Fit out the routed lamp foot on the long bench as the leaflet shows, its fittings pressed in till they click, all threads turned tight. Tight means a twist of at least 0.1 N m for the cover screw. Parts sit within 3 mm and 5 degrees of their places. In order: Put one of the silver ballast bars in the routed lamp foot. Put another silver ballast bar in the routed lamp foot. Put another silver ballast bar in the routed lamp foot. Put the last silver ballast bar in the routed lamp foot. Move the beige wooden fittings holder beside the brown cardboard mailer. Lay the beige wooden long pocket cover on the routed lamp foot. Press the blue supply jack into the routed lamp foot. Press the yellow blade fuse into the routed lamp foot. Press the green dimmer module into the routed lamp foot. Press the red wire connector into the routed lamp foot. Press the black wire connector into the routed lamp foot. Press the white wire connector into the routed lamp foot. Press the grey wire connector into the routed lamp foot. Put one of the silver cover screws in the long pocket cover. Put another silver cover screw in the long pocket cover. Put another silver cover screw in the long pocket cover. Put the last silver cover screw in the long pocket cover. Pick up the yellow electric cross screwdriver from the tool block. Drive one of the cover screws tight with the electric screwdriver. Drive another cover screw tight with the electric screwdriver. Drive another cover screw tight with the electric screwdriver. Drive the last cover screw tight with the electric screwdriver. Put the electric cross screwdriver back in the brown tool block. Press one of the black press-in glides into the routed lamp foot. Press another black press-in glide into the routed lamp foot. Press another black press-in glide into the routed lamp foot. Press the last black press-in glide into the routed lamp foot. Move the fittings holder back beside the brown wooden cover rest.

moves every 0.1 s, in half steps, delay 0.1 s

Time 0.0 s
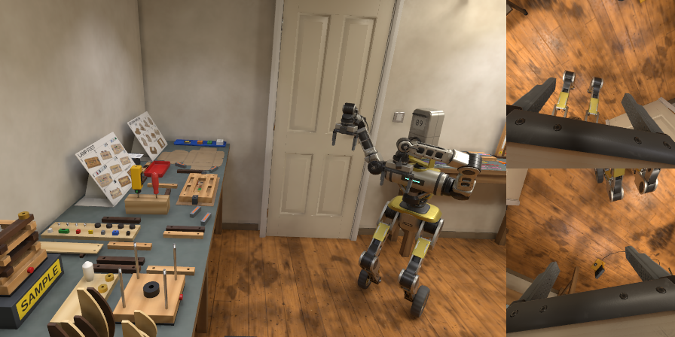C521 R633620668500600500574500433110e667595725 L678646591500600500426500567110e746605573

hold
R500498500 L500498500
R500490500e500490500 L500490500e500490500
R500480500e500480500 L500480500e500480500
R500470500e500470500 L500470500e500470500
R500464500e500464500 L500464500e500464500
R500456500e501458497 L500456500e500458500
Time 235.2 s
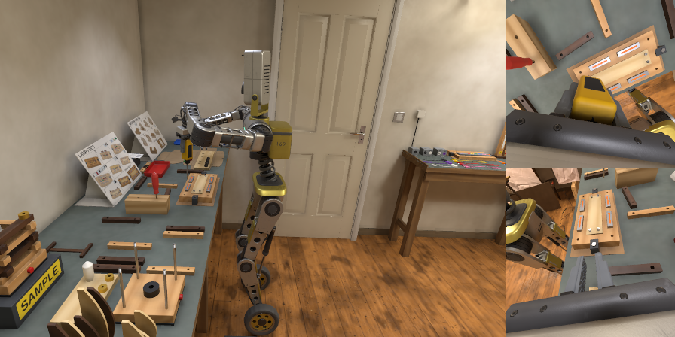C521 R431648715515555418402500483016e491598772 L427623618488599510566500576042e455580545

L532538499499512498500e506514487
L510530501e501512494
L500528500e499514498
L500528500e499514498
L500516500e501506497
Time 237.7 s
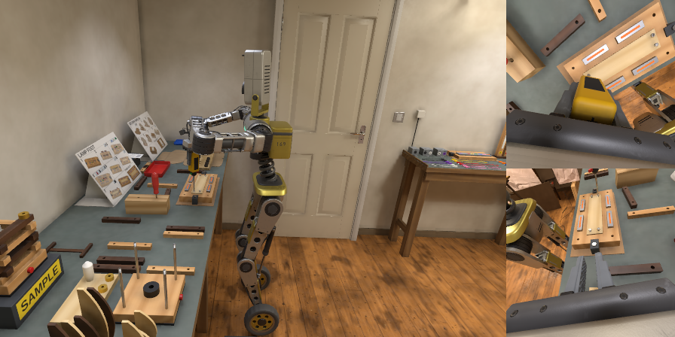C521 R431648715514555418401500483016e491598772 L431637619490599511570500571042e455587543

hold
hold
hold
hold
hold
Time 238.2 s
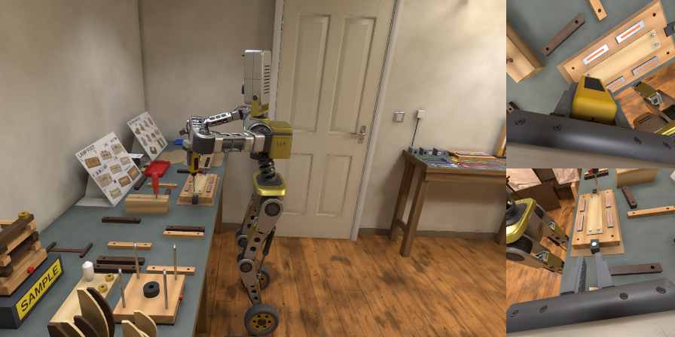C521 R431648715514555418401500483016e491598772 L431637619490599511570500571042e455587543

hold
L500518500
hold
hold
hold
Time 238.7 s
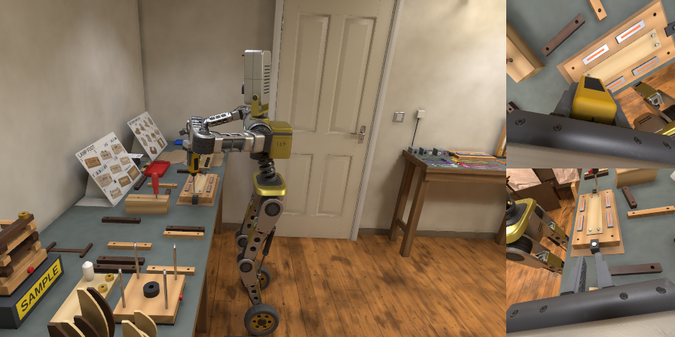C521 R431647715515555418401500483016e491598772 L431637619490599510570500571042e455587543

hold
hold
hold
hold
hold
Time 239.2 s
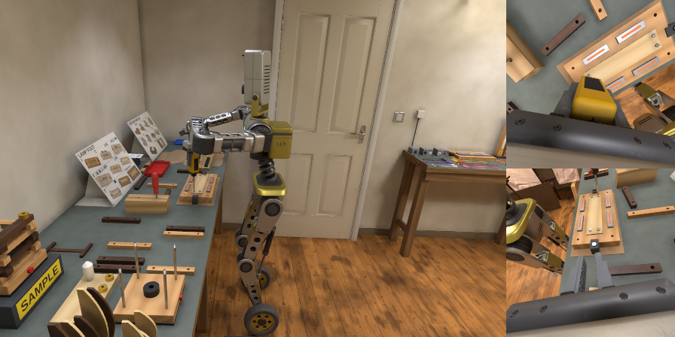C521 R431647715515555418401500483016e491598772 L431638619489599510570500572042e455587543

hold
hold
hold
hold
hold
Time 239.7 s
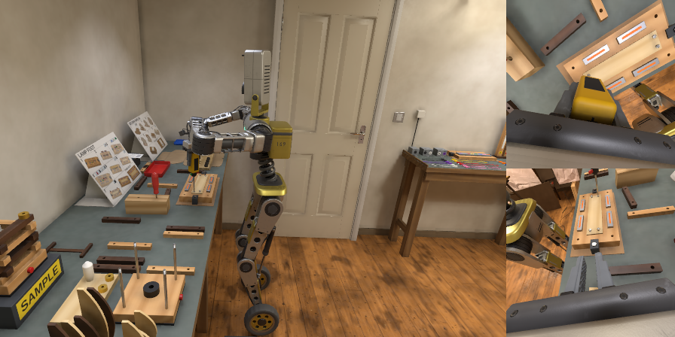C521 R431647715515555418401500483016e491598772 L431638619489599510569500573042e455587543

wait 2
L500504500500500500500
L500492500500498500500
L500482500500492500500
L502474499500490500500
L513480499500496500500
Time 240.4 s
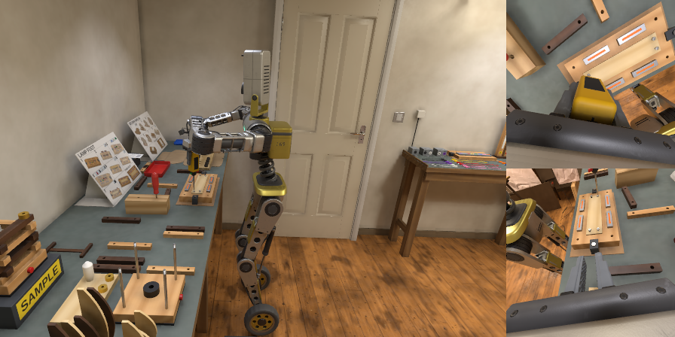C521 R431647715515555418401500483016e491598772 L431635619489599510565500576042e455586543

L523490500500504500500
L533496501500510500500
L536500501500512500500
L524506501
L509510499
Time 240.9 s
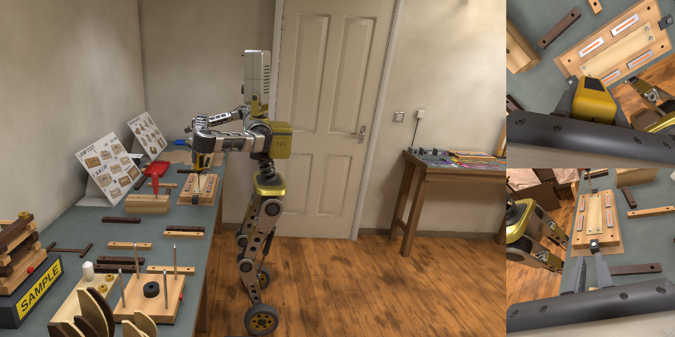C521 R431647715515555418401500483016e491598772 L438634619489599511570500571042e456586542

L500512500499500498500
L500512500
L500512500
L502514499
L500520500
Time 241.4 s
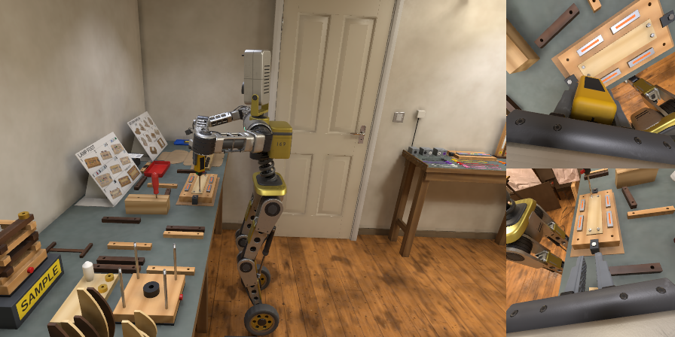C521 R431647715515555418401500483016e491598772 L438636619490599510570500571042e456587542

L500526500
hold
hold
hold
L501524497
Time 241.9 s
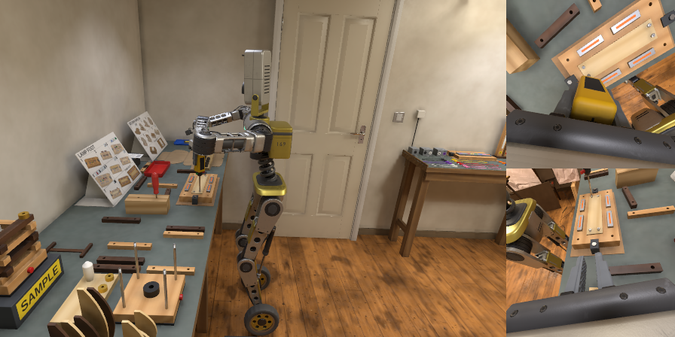C521 R431648715515555418401500483016e491598772 L438637619489599510570500571042e456587542

hold
hold
hold
hold
hold
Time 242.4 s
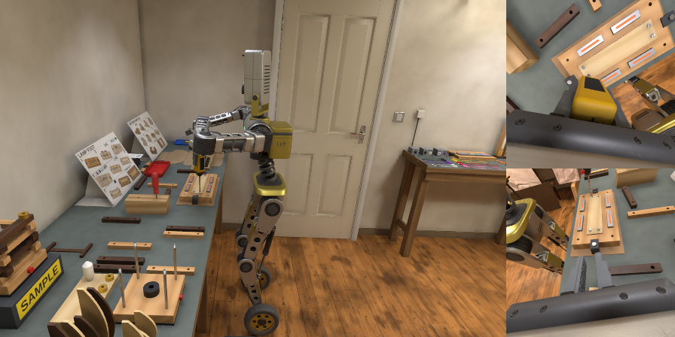C521 R431648715515555418401500483016e491598772 L438637619489599510570500571042e456587542

hold
hold
hold
hold
hold
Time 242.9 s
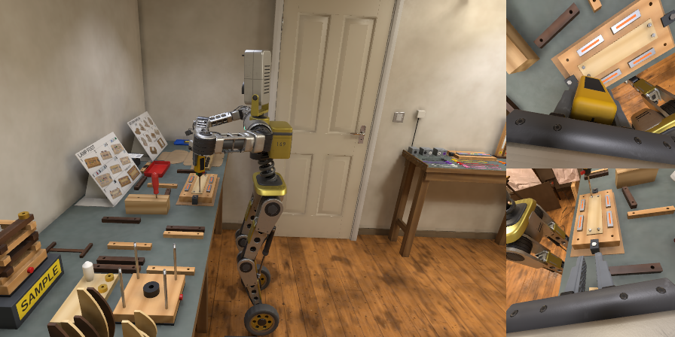C521 R431648715515555418401500483016e491598772 L438637619489599510570500571042e456587542

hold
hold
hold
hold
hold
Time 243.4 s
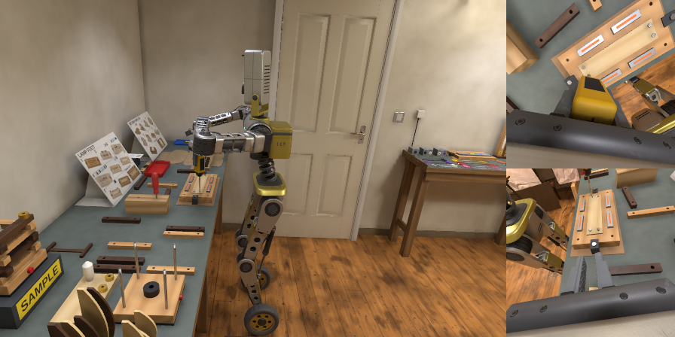C521 R431648715515555418401500483016e491598772 L438637619489599510570500571042e456587542

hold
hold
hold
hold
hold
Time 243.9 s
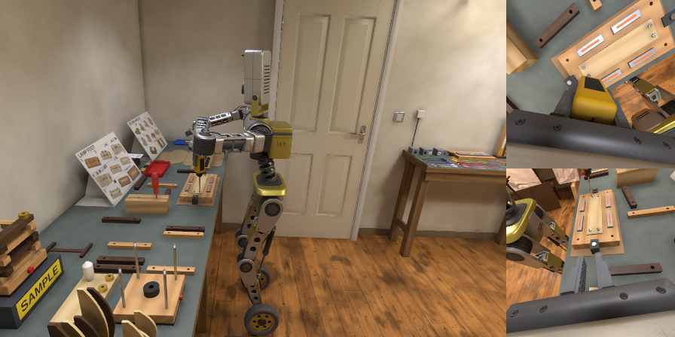C521 R431647715515555418401500483016e491598772 L438638619490599511570500571042e456588542

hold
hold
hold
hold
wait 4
L502504499499500498500
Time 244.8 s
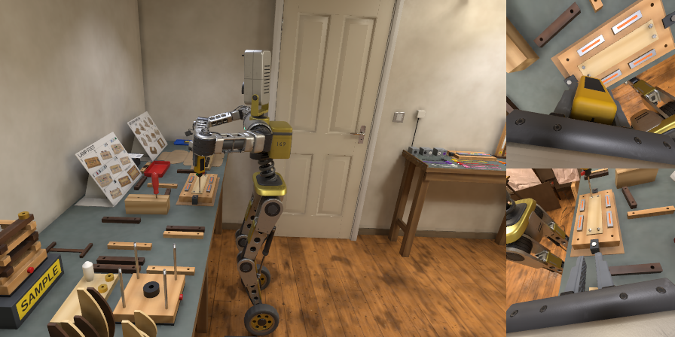C521 R431648715515555418401500483016e491598772 L438638619489599510569500572042e456588542

L502494499499496498500e499490503
L502484499499492498500e499486503
L502472499500490500500e501482502
L500460500e502476503
L499452506500498500500
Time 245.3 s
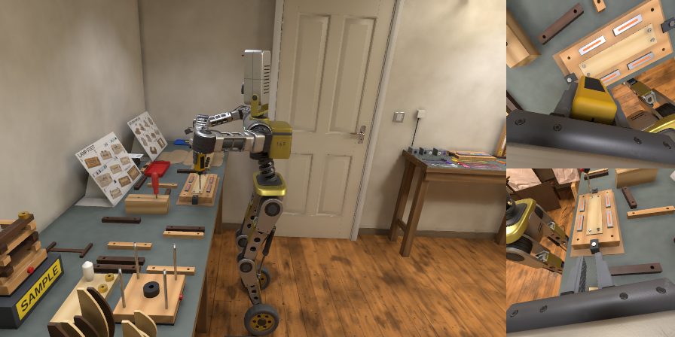C521 R431647715515555418401500483016e491598772 L438633618489599510565500576042e456584542

L498450532
L500452561500502500500
L498464581498504501500
L499480590500504500500
L501490593500504500500
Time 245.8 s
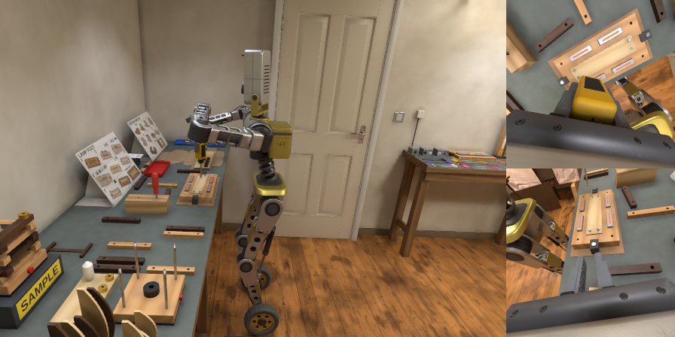C521 R431648715515555418401500483016e491598772 L438623632490599509566500575042e450578553

L501492593501504502500e474480588
L499494594501504502500
L499498594
L498502593502504499500
L499508590
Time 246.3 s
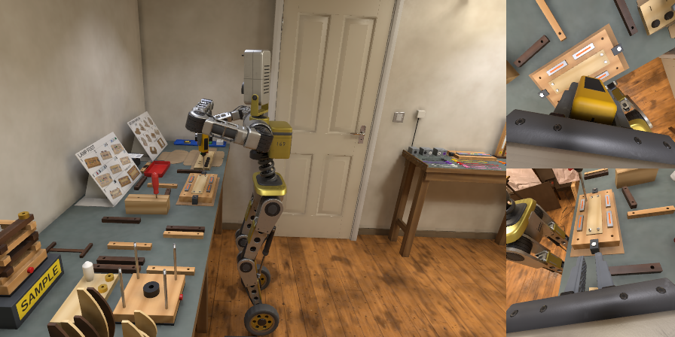C521 R431648715515555418402500483016e491598772 L438622660490599510569500573042e442574583

L500522577501504502500
L499532559
L498532532
L499528510
L500528500
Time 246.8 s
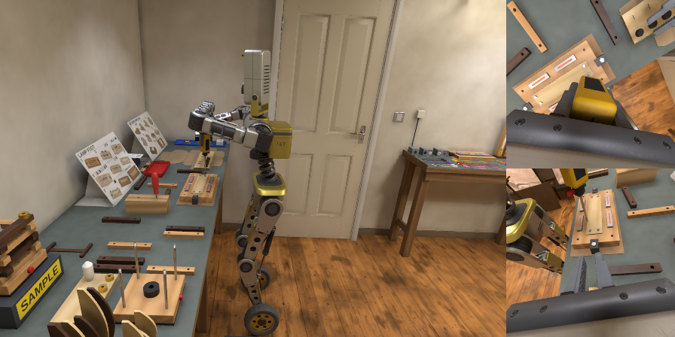C521 R431648715515555418402500483016e491598772 L437629673490599510570500572042e442577596

L502528499e498508497
L502516499
hold
L499498498
hold
hold
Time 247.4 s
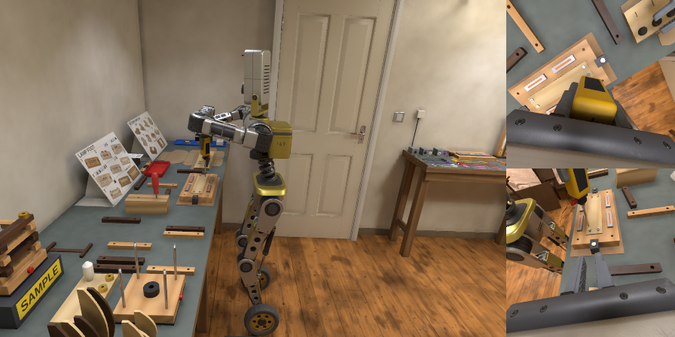C521 R431648715515555418401500483016e491598772 L437633673490599510570500572042e441579595

hold
L500506500
L500514500
L502516499
L503512501
L500512500
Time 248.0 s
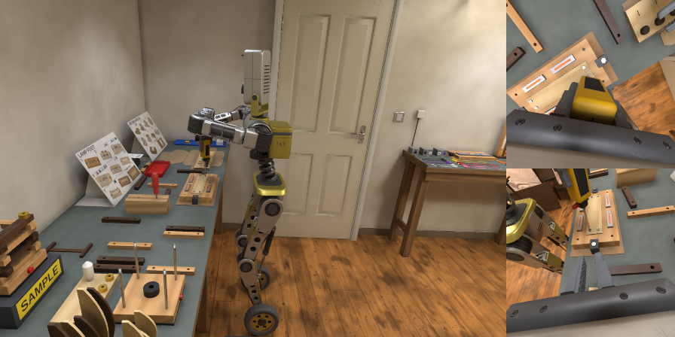C521 R431648715515555418401500483016e491598772 L437636673489599510570500572042e441581595

L500514500
L500518500
L500524500
hold
hold
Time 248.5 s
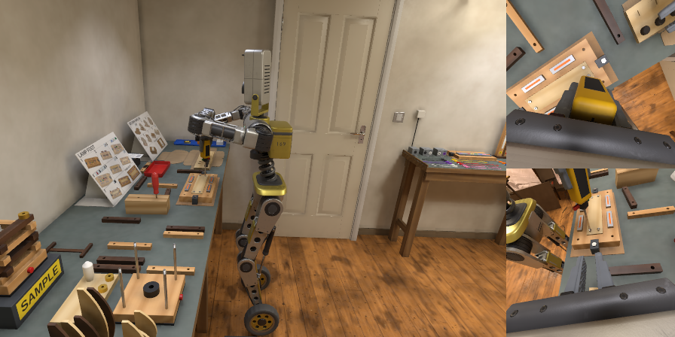C521 R431647715514555418401500483016e491597772 L438637673489599510570500572042e441581596

hold
hold
hold
hold
hold
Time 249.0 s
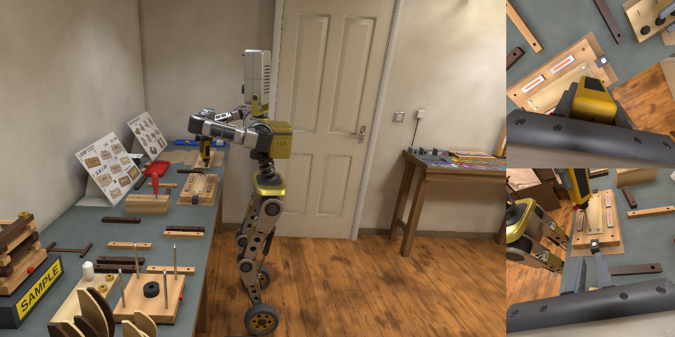C521 R431648715515555418401500483016e491598772 L438637673489599510570500572042e441581596

hold
hold
hold
hold
L500520500
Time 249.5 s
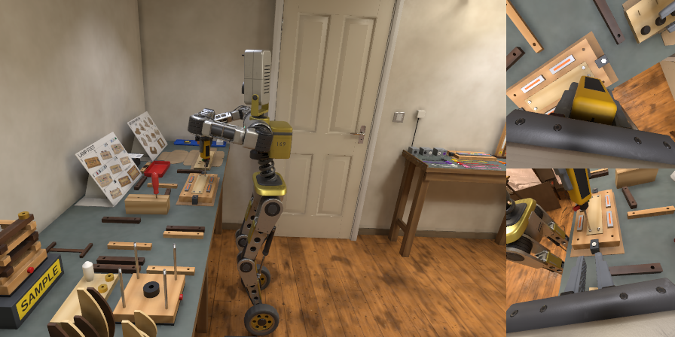C521 R431647715515555418401500483016e491598772 L438637673489599510570500572042e441581596

hold
hold
hold
hold
hold
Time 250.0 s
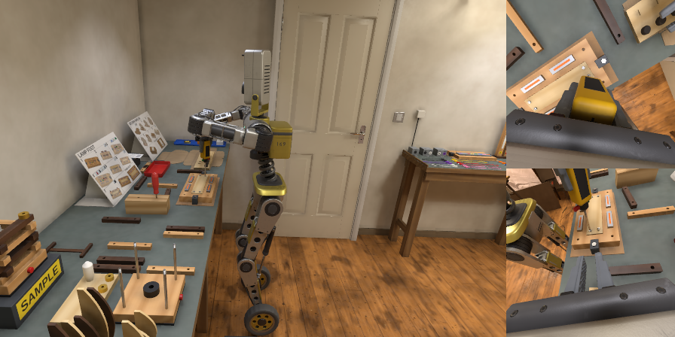C521 R431647715515555418401500483016e491598772 L438637673489599510570500572042e441581596

hold
hold
hold
hold
hold
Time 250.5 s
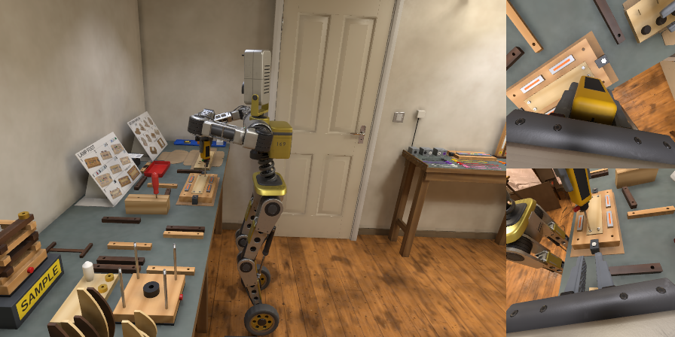C521 R431647715515555418401500483016e491598772 L437638673489599510570500572042e441582596

hold
hold
hold
hold
hold
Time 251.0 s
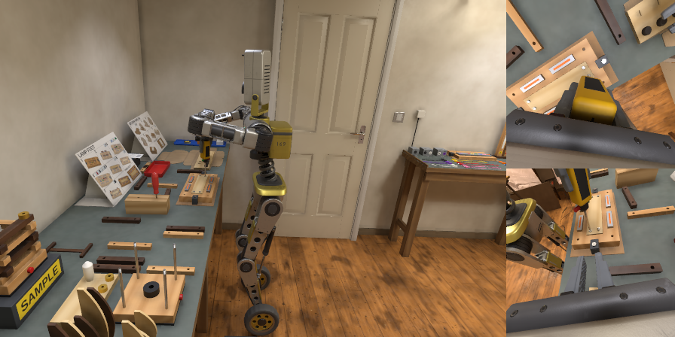C521 R431647715515555418401500483016e491598772 L437638673489599510568500573042e441581596

hold
hold
hold
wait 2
L500504500500502500500
L500494500500498500500
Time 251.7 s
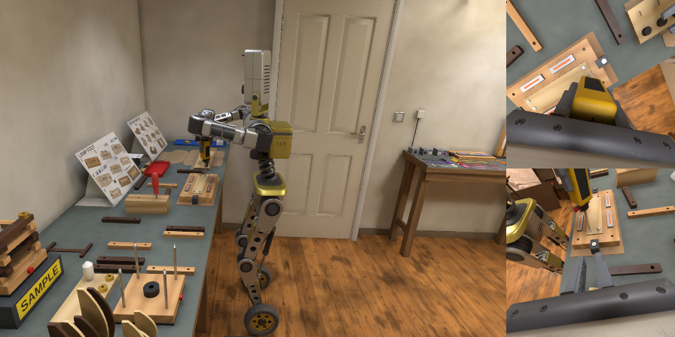C521 R431648715515555418401500483016e491598772 L437638673489599510568500573042e441581596

L500484500500494500500
L497476499500490500500
L487478498500496500500
L477488500500504500500
L467496499500510500500
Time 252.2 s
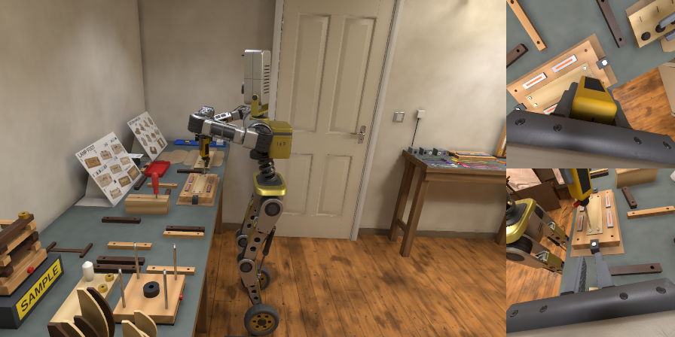C521 R431647715515555418401500483016e491598772 L435634673489599510566500575042e441580596

L465500500500510500500
L477506500500506500500
L493510500
L500512500
L502510499
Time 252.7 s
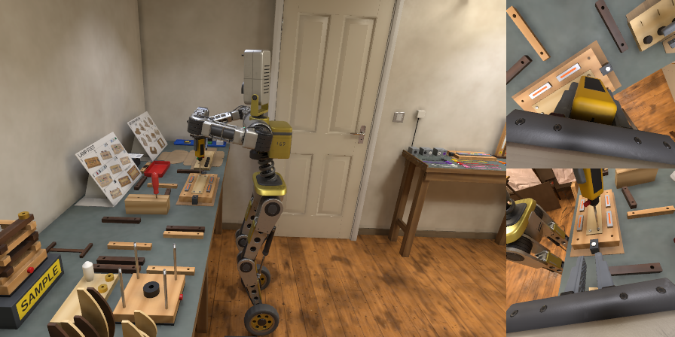C521 R431648715515555418401500483016e491598772 L430636673490599510570500572042e441582596

L500510500
L500516500
L500520500e500502500
L500526500
hold
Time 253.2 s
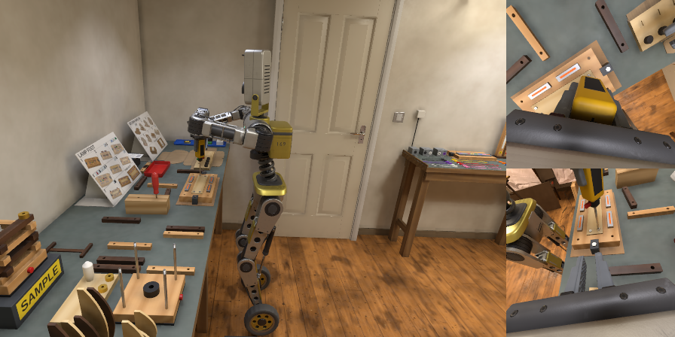C521 R431647715514555418401500483016e491598772 L430636673489599510570500572042e441581596

hold
hold
L500526500
hold
hold
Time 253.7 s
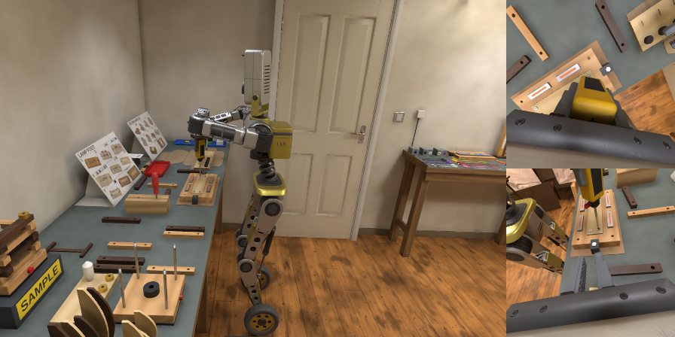C521 R431647715515555418401500483016e491598772 L430637673489599510570500572042e441582596

hold
hold
hold
hold
hold
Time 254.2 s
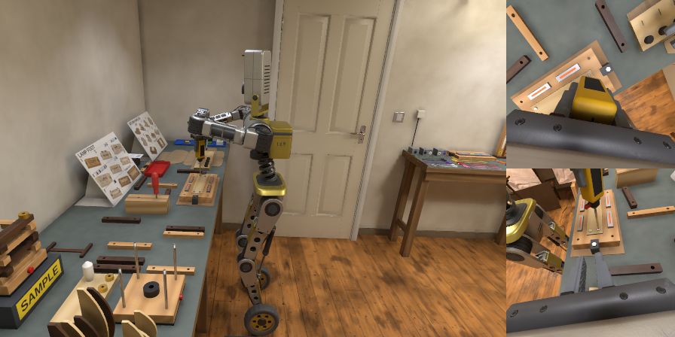C521 R431647715514555418401500483016e491598772 L430637673489599510570500572042e441582596

hold
hold
hold
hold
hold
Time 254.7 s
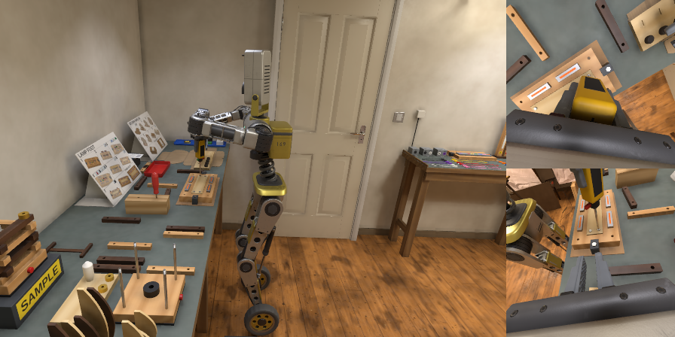C521 R431647715514555418401500483016e491598772 L430637673489599510570500572042e441582596

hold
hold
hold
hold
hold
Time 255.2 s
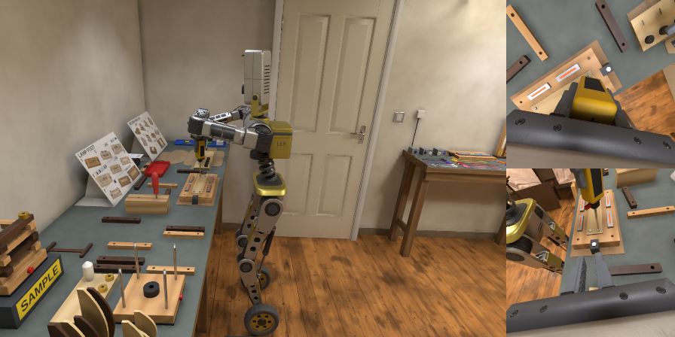C521 R431647715515555418401500483016e491598772 L430637673489599510570500572042e441582596

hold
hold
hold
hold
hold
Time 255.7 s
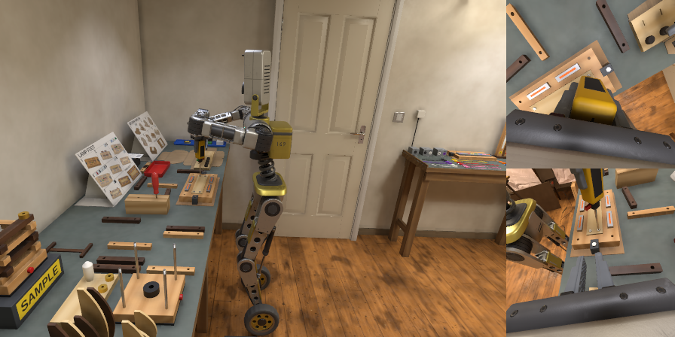C521 R431647715515555418401500483016e491598772 L430638673489599510569500573042e441582596

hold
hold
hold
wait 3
L500504500500500500500
L500494500500498500500
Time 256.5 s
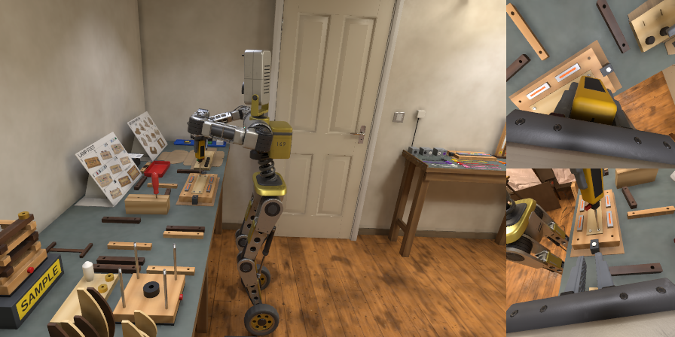C521 R431647715515555418401500483016e491598772 L430638673489599510569500573042e441582596

L500484500500492500500
L500472500500488500500
L500460500
L497452495500496500500
L482446474500492500500
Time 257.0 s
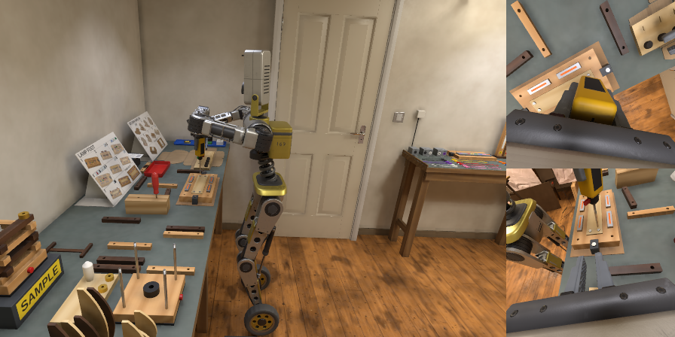C521 R431647715515555418401500483016e491598772 L430632673489599509564500577042e442578596

L461448449500484500500
L448460431500480500500
L443476422500480500500e503488440
L442486421500480500500e505492439
L442488421500480500500
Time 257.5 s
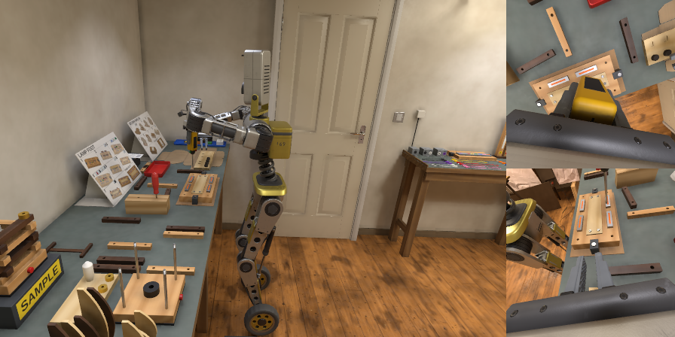C521 R431648715515555418401500483016e491598772 L420622659488599508553500585042e442575585

L441490419500480500500
L439492420500480500500
L440492422500480500500
L442492421498480501500
L442490421498480501500
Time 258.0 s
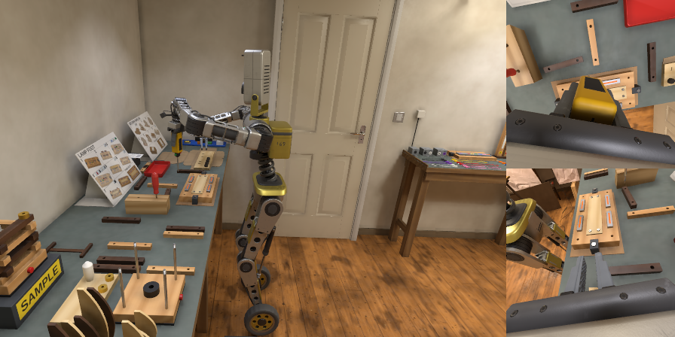C521 R431648715515555418401500483016e491598772 L402619636486599506534499594042e444576569

L442490421500480500500e508496474
L442490421500480500500e506496480
L439490420500480500500e507496484
L442492421500480500500
L442492421498480501500
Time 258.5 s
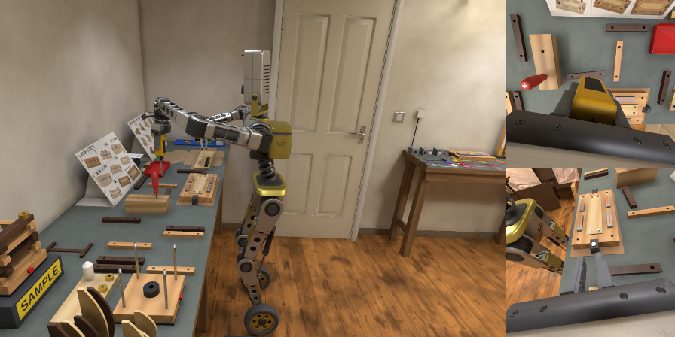C521 R431648715515555418401500483016e491598772 L386617614486599503516499599042e446576564

L442496421498480501500
L441502423500480500500
L449516433501482502500
L461530449499484503500
L481534472
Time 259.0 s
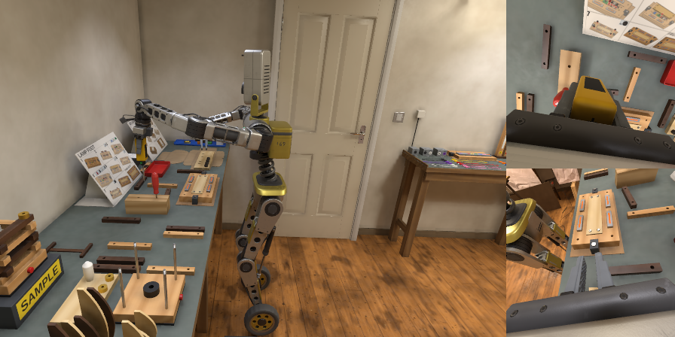C521 R431648715515555418401500483016e491598772 L371619594486599501498499600042e444579566

L493526493
L501514502500500500500
hold
hold
hold
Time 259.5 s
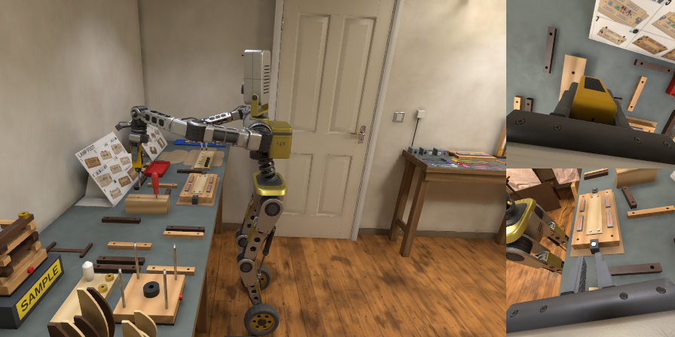C521 R431648715515555418401500483016e491598772 L370624591485599500496500600042e444581565

hold
L503498477
L507500454
L510512440e517504455
L511522442e519504455
L506522464e513510471
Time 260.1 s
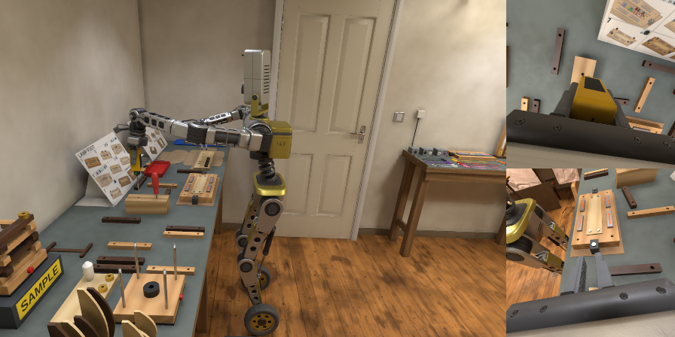C521 R431647715515555418401500483016e491597772 L371626582485599500496500600042e446581559

L503516489e505508490
L501514502
L500514500
L500512500
L502512499
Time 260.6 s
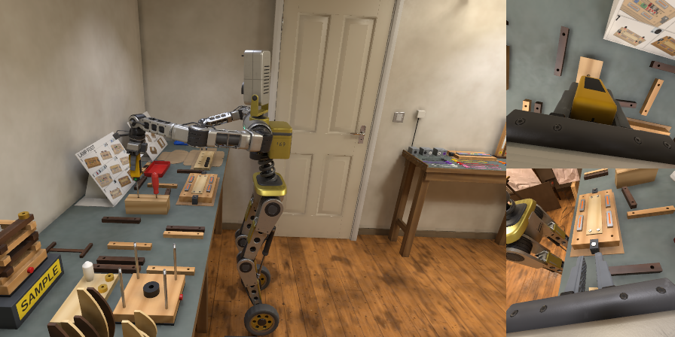C521 R431648715515555418401500483016e491598772 L372631579485599500496500600042e448583556

hold
L500500500
hold
hold
R501512525514502503509 L501522502
R501524556532504506517 L501544502
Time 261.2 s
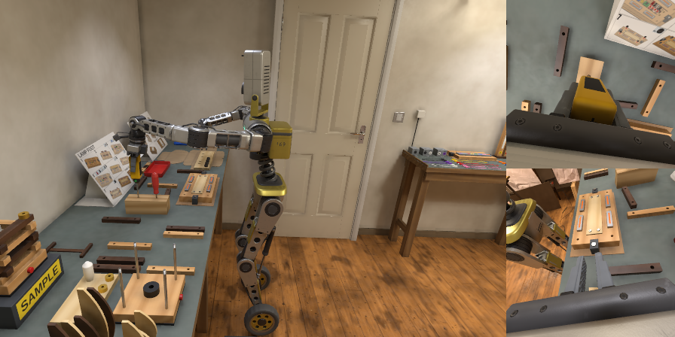C521 R431648715515555418401500483016e491598772 L372633579485599500496500600042e448584555

R500534584549508507500 L502554499
R500542603559510508508 L500548500
R502546614564510508500 L501536502
R502546614564510505500 L501520502
R503550613566510504500 L500506500
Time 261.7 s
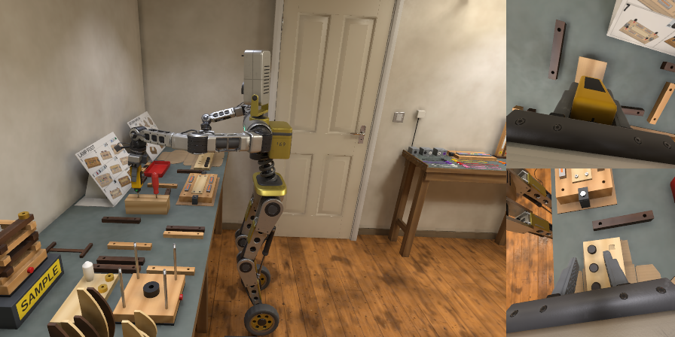C521 R431658741504589454400500491041e498589773 L372646579485599500496500600042e448591554

R504554606563508504500 L500502500500500500522
R501550579553508503500
R500544549539506502500 L500496500
R500526523522502501500 L500478500
R500508507 L500454500
